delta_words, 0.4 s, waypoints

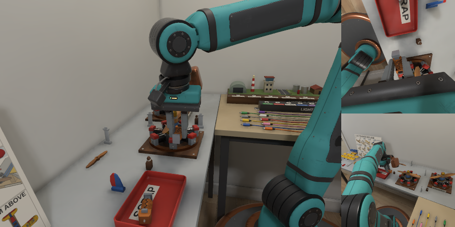R 12 219 491, 4 98 17, -97 0 23, 21. Camera 341, -1 32 95, 100 3 0

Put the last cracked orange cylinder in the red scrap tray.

R left 31 down 7 near 77 ccw 10 close 21
